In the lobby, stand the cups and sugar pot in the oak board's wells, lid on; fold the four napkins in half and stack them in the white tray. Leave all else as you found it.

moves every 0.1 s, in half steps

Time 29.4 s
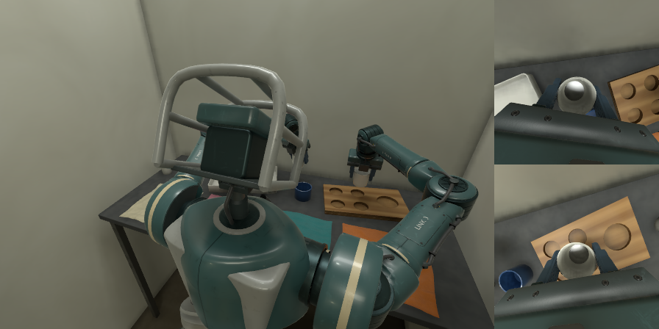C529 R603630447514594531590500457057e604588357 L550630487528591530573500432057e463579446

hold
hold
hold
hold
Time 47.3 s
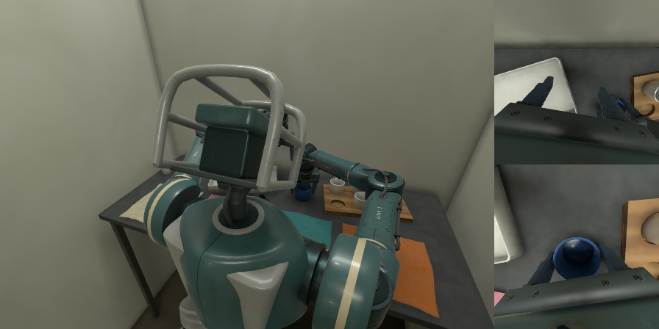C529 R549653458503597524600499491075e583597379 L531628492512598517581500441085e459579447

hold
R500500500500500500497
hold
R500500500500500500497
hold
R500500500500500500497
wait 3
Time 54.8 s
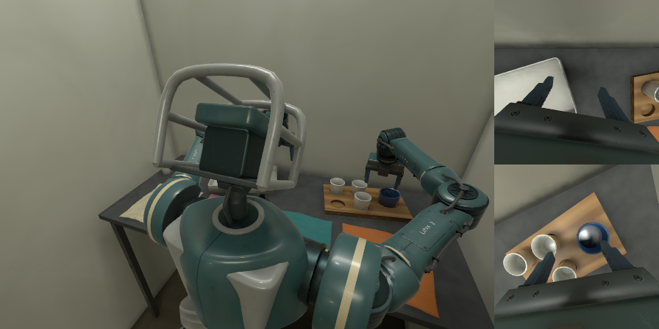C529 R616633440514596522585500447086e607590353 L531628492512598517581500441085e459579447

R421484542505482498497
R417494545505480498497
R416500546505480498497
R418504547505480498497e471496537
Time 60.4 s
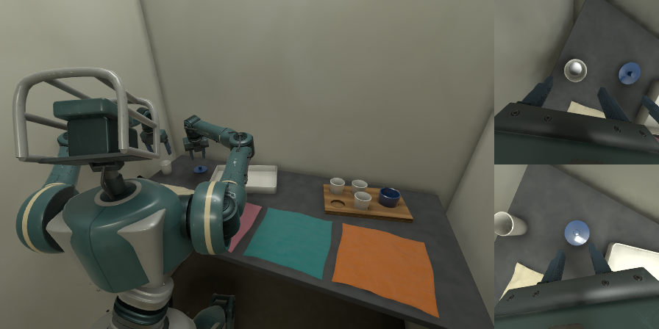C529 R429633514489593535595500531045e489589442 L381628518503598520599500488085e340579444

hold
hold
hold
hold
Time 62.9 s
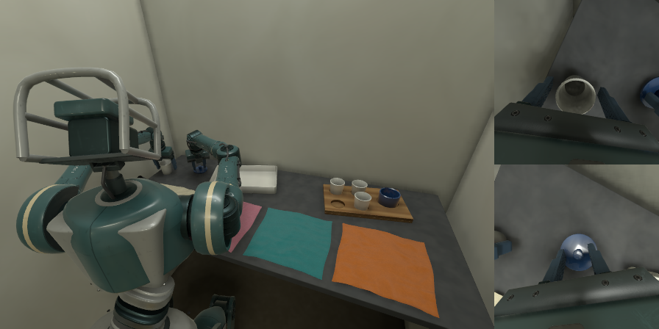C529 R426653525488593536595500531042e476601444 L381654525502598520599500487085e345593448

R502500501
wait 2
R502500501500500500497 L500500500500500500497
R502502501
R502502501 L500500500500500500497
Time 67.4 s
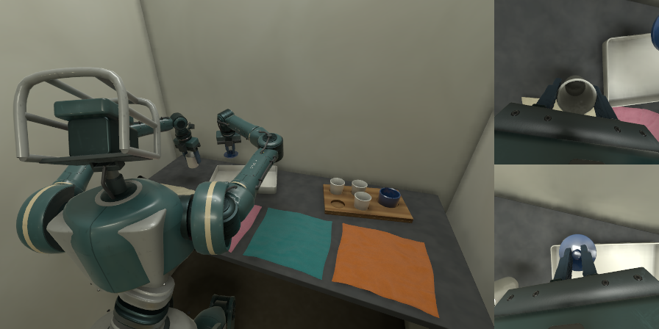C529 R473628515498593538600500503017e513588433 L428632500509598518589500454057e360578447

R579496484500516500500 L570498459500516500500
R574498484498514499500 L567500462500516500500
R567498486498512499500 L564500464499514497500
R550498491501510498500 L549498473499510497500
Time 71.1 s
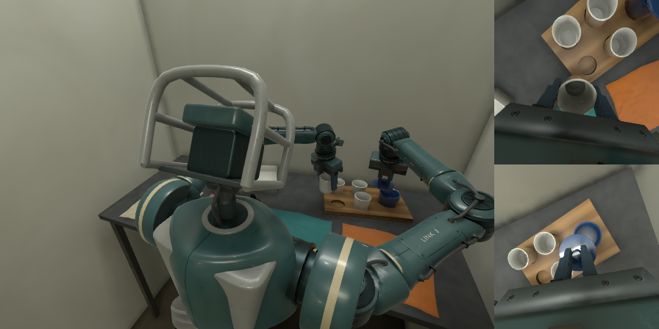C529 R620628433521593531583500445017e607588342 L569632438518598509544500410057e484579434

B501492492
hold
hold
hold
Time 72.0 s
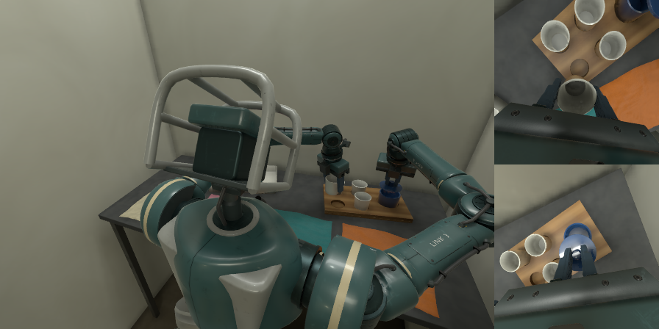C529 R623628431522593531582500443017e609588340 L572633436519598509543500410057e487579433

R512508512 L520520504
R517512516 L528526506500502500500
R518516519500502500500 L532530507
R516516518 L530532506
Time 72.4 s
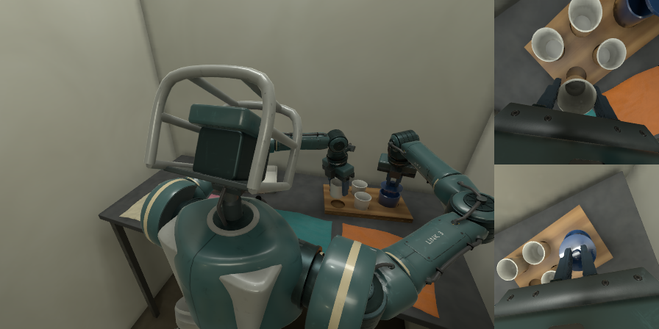C529 R627631435522593530582500443017e608590343 L578638437518598508542500409057e492584431

R511516514 L520532504
R507518509 L512532503
R504518506 L504530502
R501516503 L502528501
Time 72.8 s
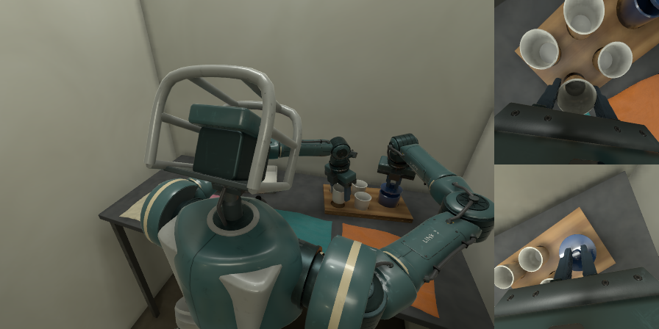C529 R628635437522593530582500442017e607591346 L581645438518598509542500409057e496588429

R499512502 L500520500
R500508500 L501512498
R500504500 L500504500
hold
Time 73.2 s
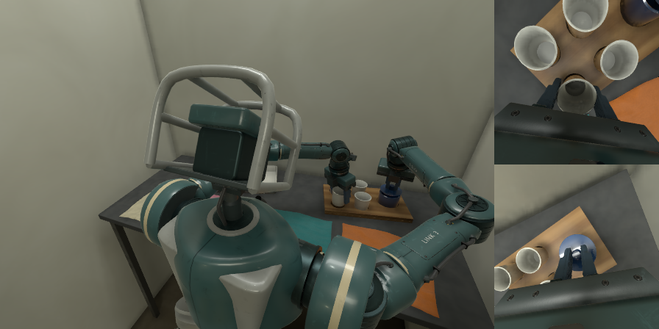C529 R628636437522593531582500443017e607592346 L581648438519598509542500409057e496590429

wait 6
R499500502 L500502500
L500504500
L498510499
L498512499
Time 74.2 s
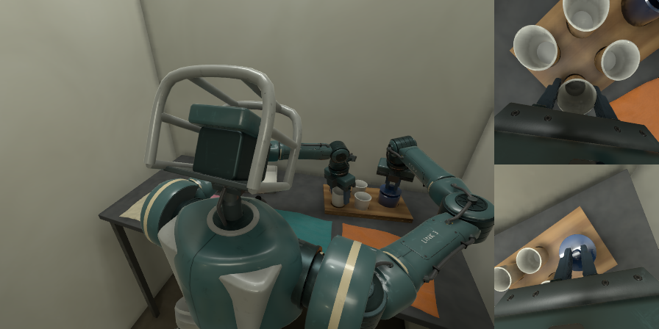C529 R628636437522593531582500443017e607592346 L581648438519598509542500409057e496591430

L500514500
L500514500
L500512500
hold
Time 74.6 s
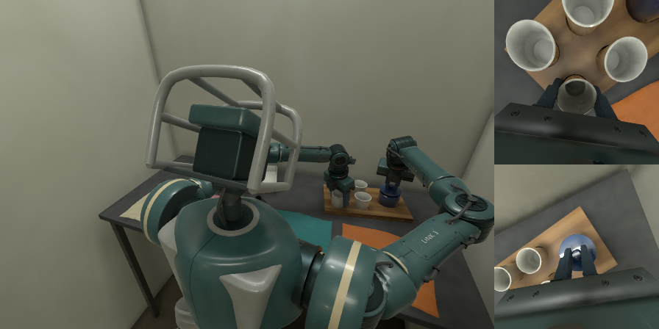C529 R628636437522593531582500443017e607592346 L580652438518598509542500409057e496592430

L500502500
hold
hold
L500502500500500500521
hold
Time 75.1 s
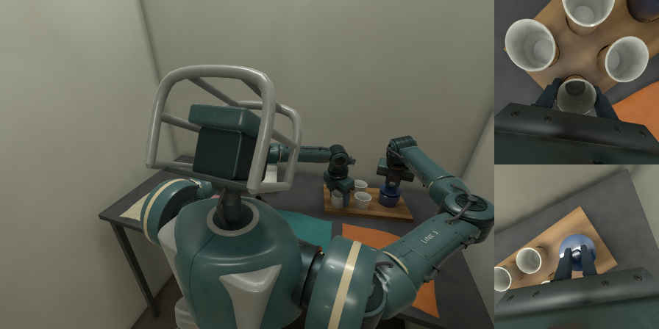C529 R628636437522593531582500443017e607592346 L580652438519598509542500409064e496592430

hold
hold
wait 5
R500502500
R500508500
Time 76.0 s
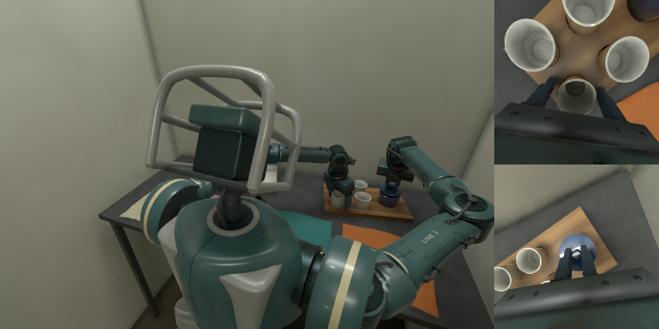C529 R628636437522593531582500443017e607592346 L580652438519598509543500409078e496592430

R500512500
R500512500
R500510500
R500506500
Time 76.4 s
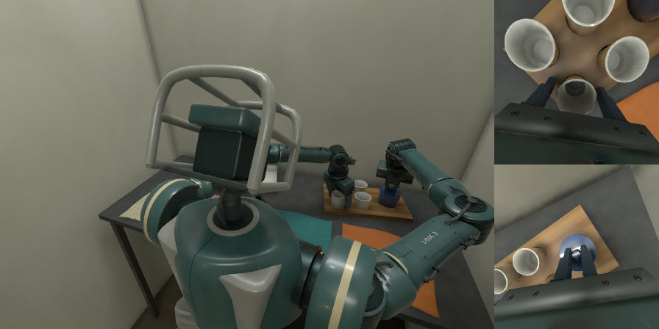C529 R628639437522593530582500443017e608594346 L580652438519598509543500409078e496592430

R500504500
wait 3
R500502500
hold
R500504500
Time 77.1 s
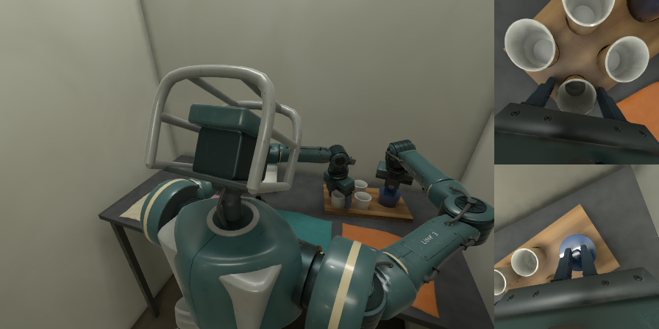C529 R628640437522593531582500442017e608594346 L580652438519598509543500409078e496592430

hold
R500504500
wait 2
R500502500500500500523
R500500500
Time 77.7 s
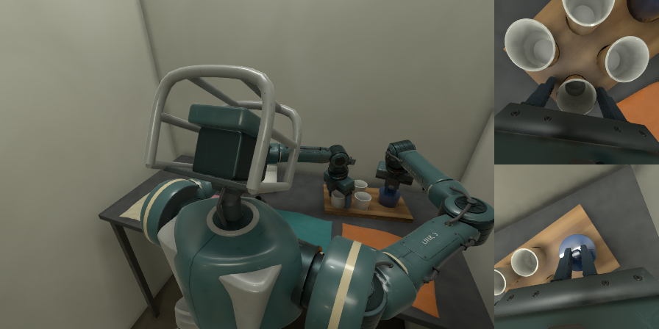C529 R628640437522593531582500442019e608594346 L580652438519598509543500409078e496592430

R500498500
hold
hold
hold
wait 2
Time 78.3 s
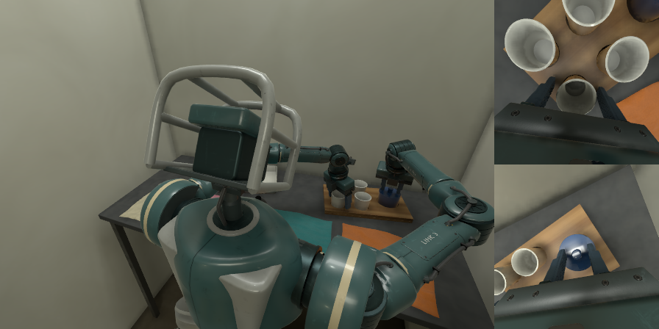C529 R628639437522593531582500442040e608594346 L580652438519598509543500409078e496592430

R498494499 L498494499e498490499
R497488497 L498488499e498486499
R495476491 L496476498
R495468487499502502503 L495468498
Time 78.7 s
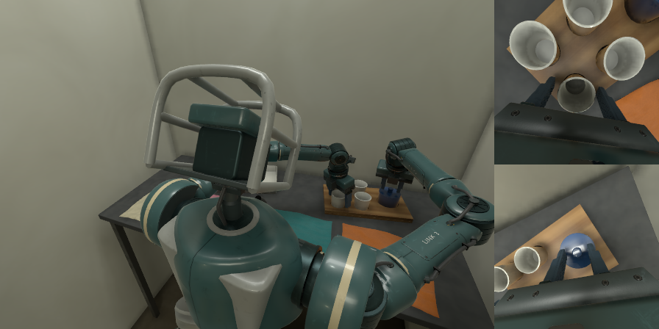C529 R627637436522593531582500442040e608593345 L580649438519598509542500409078e495590430

R494468480497508503500 L495462498
R492474474497514503503 L493460497
R492484468496522505500 L492462494500502500500
R492494464493528506500 L492462492500504500497
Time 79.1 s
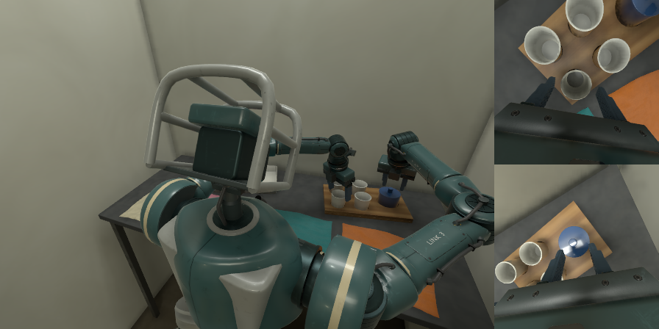C529 R626631431522594527576500435046e609590342 L579641437519598509542500409078e493586431

R493498462493530506500 L491470485499508502500
R493498462495530507504 L490476478498512504497
R493498462494532508500 L487482470499516506500
R491500461494532508500 L485488465499518506497e495484498
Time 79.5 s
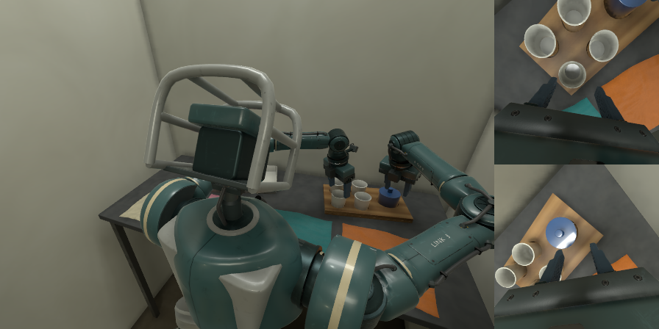C529 R624631423522596517559501419050e610588339 L576635432517598507534500406072e492583431

R488504462494530508500 L486492463498520505500e496486498
R488506462496530509500 L486494463498522505497
R487508464498532510500 L485498465498522505500
R486510463499532508500 L487500466499522506497
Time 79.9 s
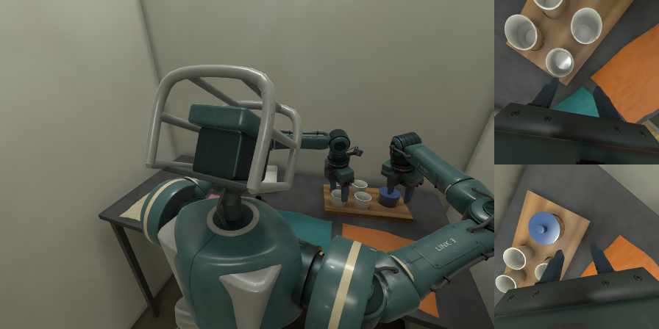C529 R621632415519598510539502408050e611589335 L573634425514599503519500402066e491581431

R486510463498530510500 L486502468499522508500
R486510463498530510500 L486506468499522508497
R486510463498532510500 L487508470499522506500
R483510464498530510500 L487508470501522507497
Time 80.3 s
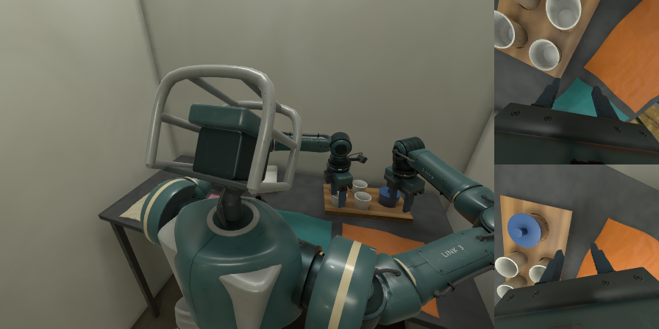C529 R618634407514599505516502401050e613590330 L570635418509600501503500400060e491581431

R483508464500530511500e506500470 L487508470501520507500
R485510465500532511500 L488508468499520506497
R485508465498532510500 L488508468499522506500
R485510465498530510500 L489508471499522506497e505496493
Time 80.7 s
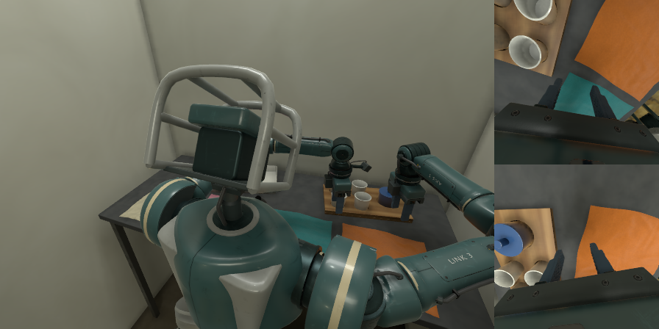C529 R615636399507600502493502400050e614591324 L567637411505600500487501401054e492582430

R485508465499528508500 L488508473499520506500
R486508468499528508500 L489506476499518506500
R491506476499520508500 L491504481500514504500
R495504487500512504500 L495502487501510503500
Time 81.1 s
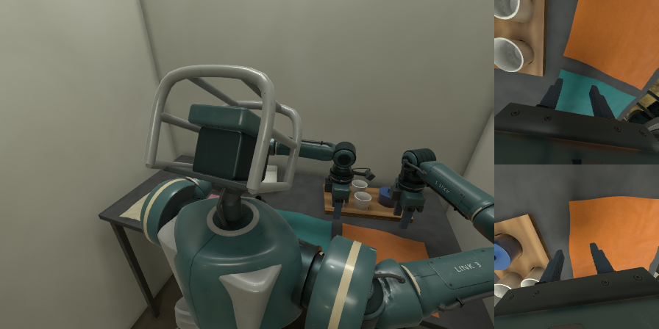C529 R612638393501600500475500403050e615592319 L565638406501600500474500403051e494581429

R496502494499506502500
hold
hold
hold
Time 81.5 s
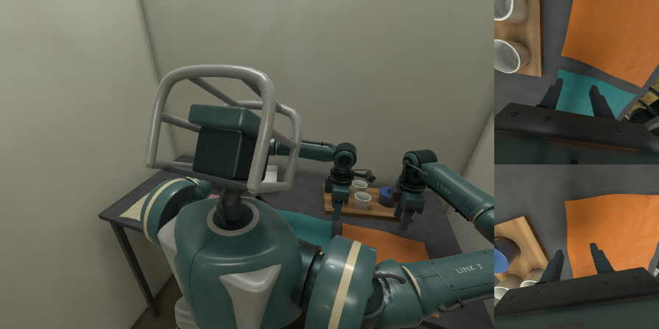C529 R611638392500600500472500404050e615592318 L565638406500600500472500404051e494581428

B499500499
B495500489
B487500471
B479500455
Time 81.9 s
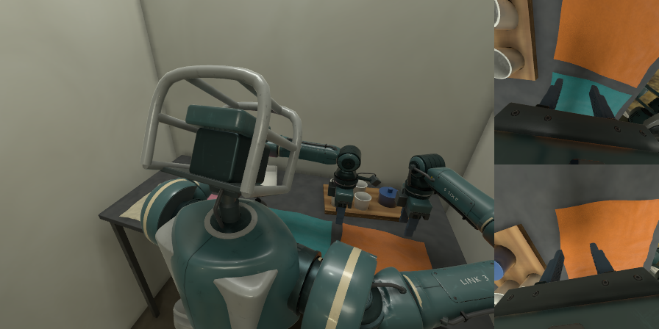C529 R612638383500600499467499406050e613592311 L567638399500600500467500406051e496581426

B476499449
B479499455
B487500472
hold
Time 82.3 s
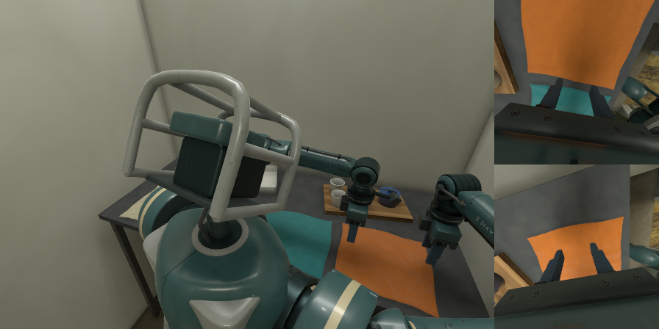C529 R613638361500600500457500410050e605592288 L569638382500600500457500410051e503581416

hold
hold
hold
hold
hold
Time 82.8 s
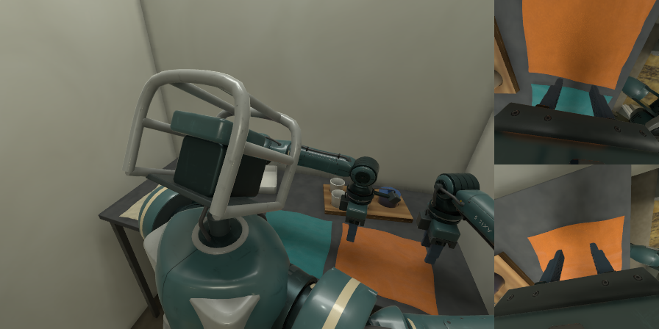C529 R613638362500600500457500410050e605592288 L569638383500600500457500410051e503581417

R500508500 L500508500
R500518500 L502520501
R503536499 L502536501
R504548500 L504550502
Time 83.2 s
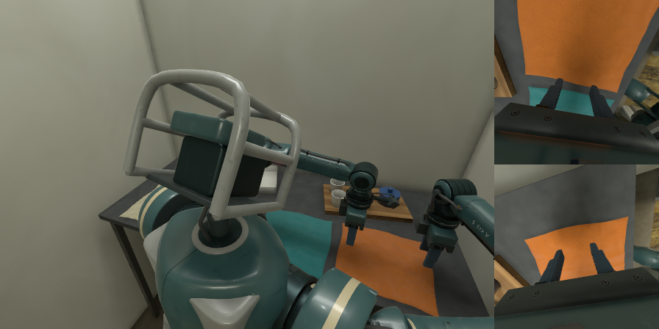C529 R613644362500600500457500410050e605594288 L570643383500600500457500410051e503583417

R504556500 L504558502
R504556500 L503558503
R503548499 L502550501
R502534501 L502538501e505514498
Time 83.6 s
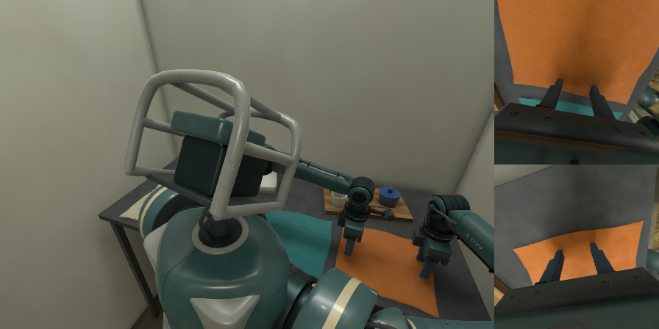C529 R614654362500600500457500410050e605598288 L570655383500600500457500410051e505590418

R500524500 L500526500
R500518500 L500518500
R500512500 L500512500
R500506500 L500508500
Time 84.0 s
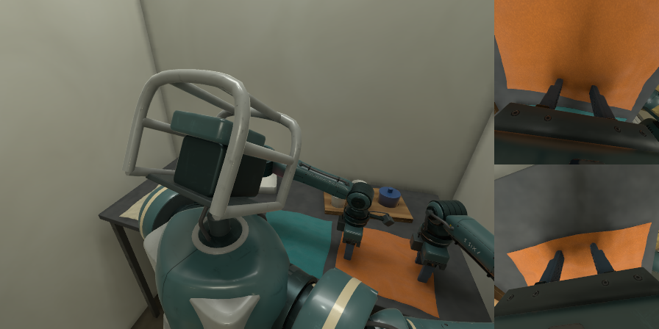C529 R614658362500600500457500410050e605599288 L570659383500600500457500410051e505591417

R500502500
hold
L500500500500500500497
hold
hold
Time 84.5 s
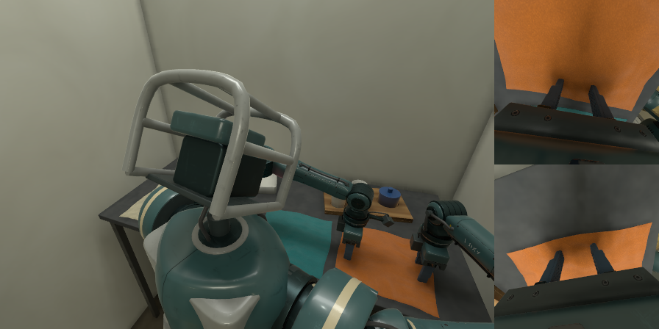C529 R614658362500600500457500410050e605599288 L570659383500600500457500410048e505592418

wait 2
R500502500 L500502500
R500504500 L500504500
L500506500500500500503
hold
L500506500
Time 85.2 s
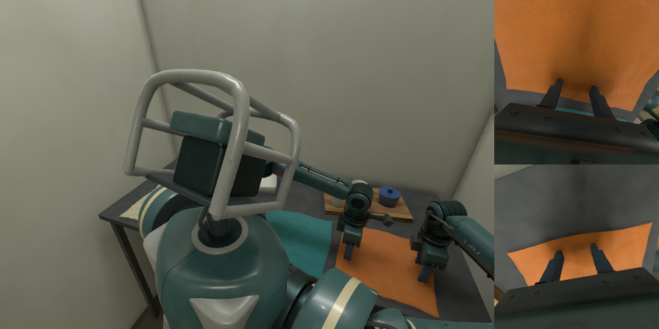C529 R614658362500600500457500410050e605599288 L570659383500600500457500410051e505592418

L500506500500500500497
hold
hold
R500504500500500500494 L500506500500500500496
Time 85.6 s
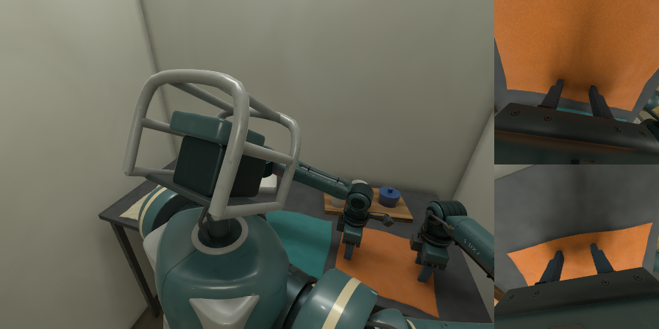C529 R614658362500600500457500410050e605599288 L570659383500600500457500410045e505592418

hold
L500506500500500500497
hold
R500504500499500502493 L499506502500500500495
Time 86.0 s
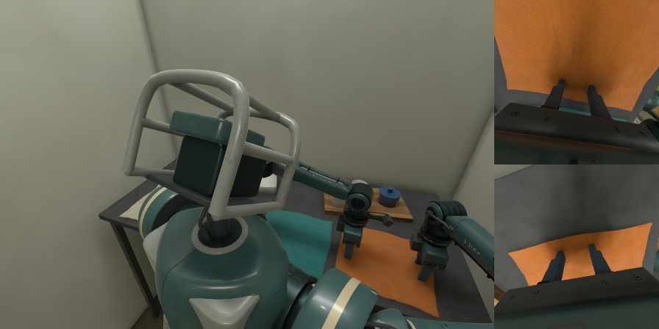C529 R614658362500600500457501410040e605599288 L570659383500600500457500410039e505592418

hold
hold
hold
R501504498500500500494 L500506500500500500494
hold
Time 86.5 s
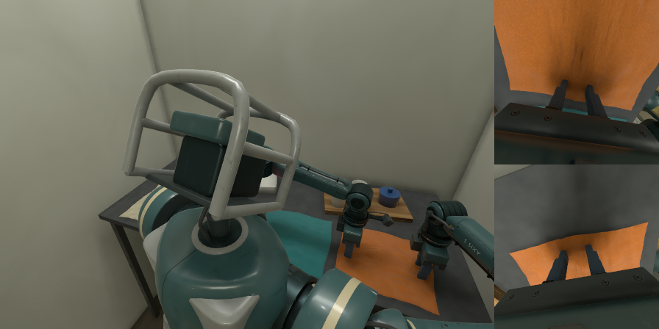C529 R614658362500600501457501410032e605599288 L570659383500600500457500410033e505592418

hold
R500504500
R500504500497500501494 L500506500500500500493
hold
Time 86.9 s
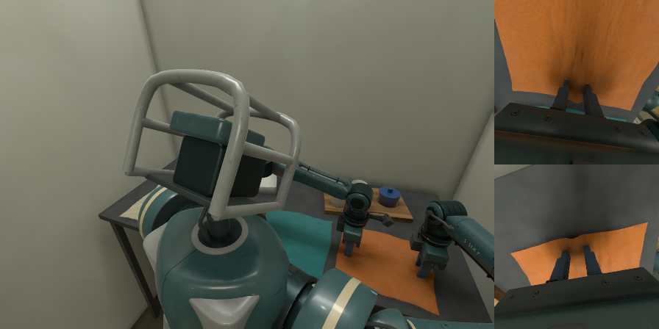C529 R614658362500600500457500410026e605599288 L570659383500600500457500410026e505592418

hold
hold
R501504498500498500494 L501506503500500500494
hold
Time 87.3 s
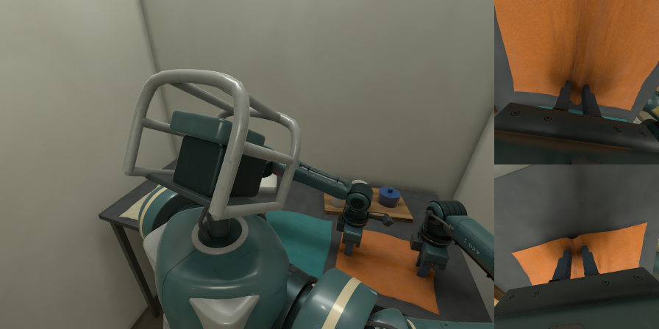C529 R614658362500600500457500410020e605599288 L570659383500600500457500410020e505592418

hold
hold
R501504498500500500494 L500506500500500500493
hold
hold
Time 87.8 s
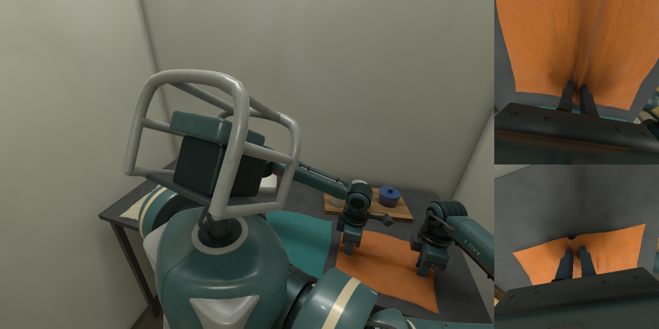C529 R614658362500600501458501409014e605600288 L570659383501600500457500410014e505592418

hold
R500504500497500501494 L500506500499500502495
hold
L500506500500500500497
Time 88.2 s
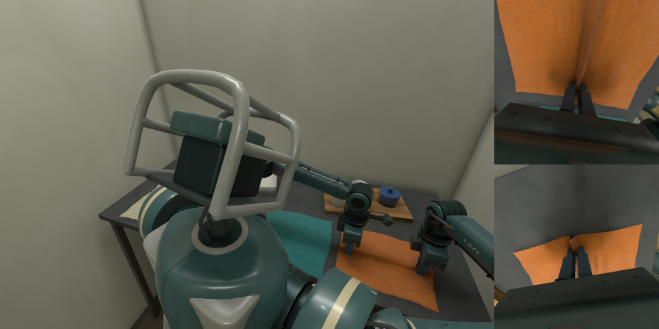C529 R614658362500600500457500410007e605599288 L570659383500600500457500410004e505592418

R500504500500500500500
L500506500500500500506
hold
R500504500500500500497 L500506500500500500497
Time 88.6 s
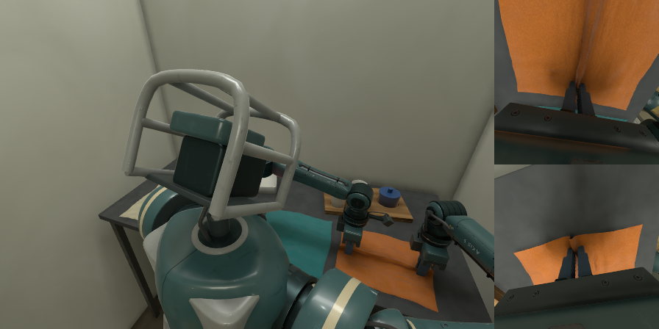C529 R614658362500600500457500410007e605599288 L570659383500600500457500410005e505592418

L500506500500500500497
hold
hold
L500506500500500500497
R501504498500500500497
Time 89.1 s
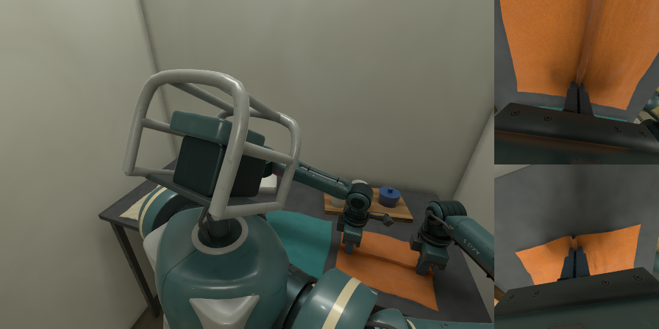C529 R614658362500600500457500410002e605599288 L570659383500600500457500410002e505592418

hold
hold
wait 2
R500498500499502502500 L500500500500502500500
R500492500 L500492500
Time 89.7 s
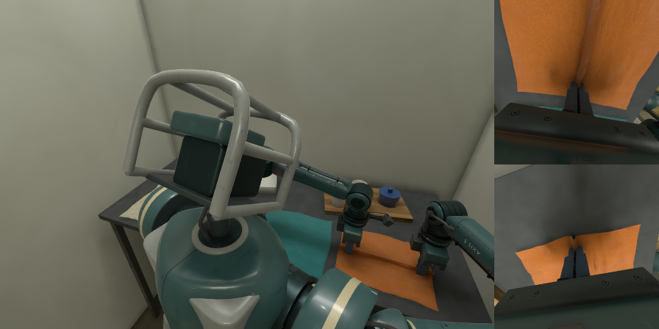C529 R614658362500600500457500410002e605599288 L570659383500600500457500410002e505592418

R502478501 L500478500500502500500
R502466501 L500466500
R500458500 L500460500
R500458500 L500458500
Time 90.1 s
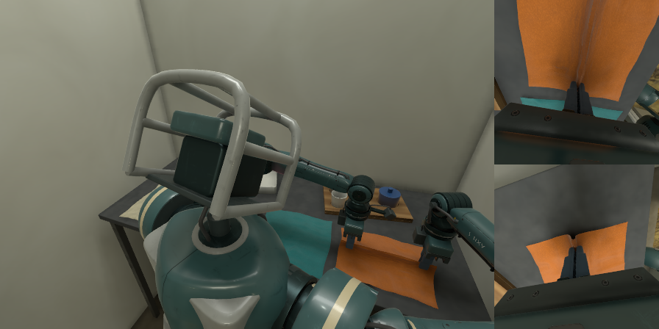C529 R614650362500600500457500410002e605598288 L570652383500600500456500410002e504589418

R500456500 L500456500e498472495
R500454500 L500456500
R500450500 L500452500
R500448500498500499500e498476505 L500446500
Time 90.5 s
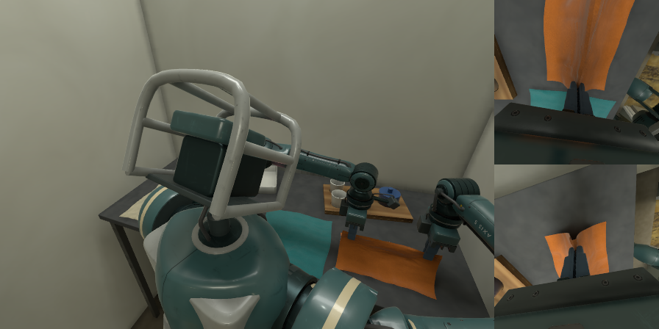C529 R614640362500600500457500410002e605594288 L571641383501600500456500410002e504584417

R502444501e497472507 L500442500
R502442501 L500442500
R502442501 L500442500
R500442500500502500500 L500442500
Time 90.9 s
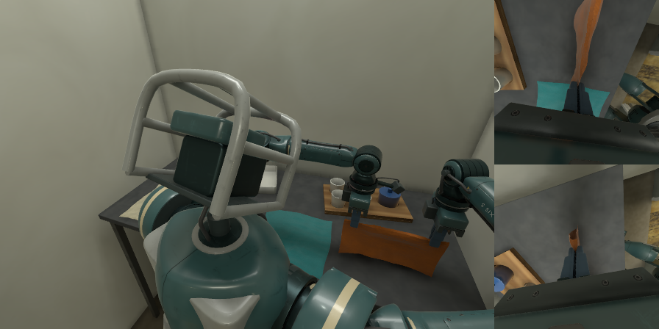C529 R614628362500600500457500410002e604589290 L571629383501600500456500410002e503578416

R500442500 L500444500
R500448500 L500448500e497472486
R502462501 L499462502
R502476501 L499476502
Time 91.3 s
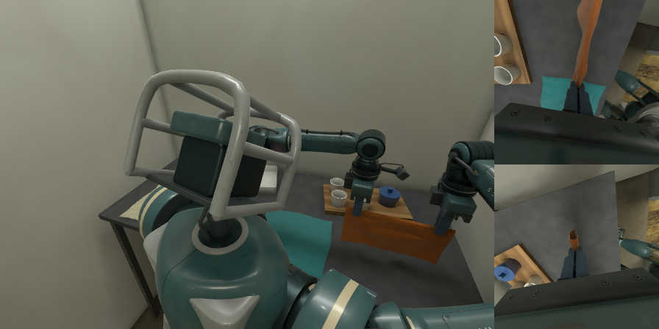C529 R614618362500600500456500410002e604585291 L570619383501600500456500410002e502573413

L500490500
R500498500
hold
hold
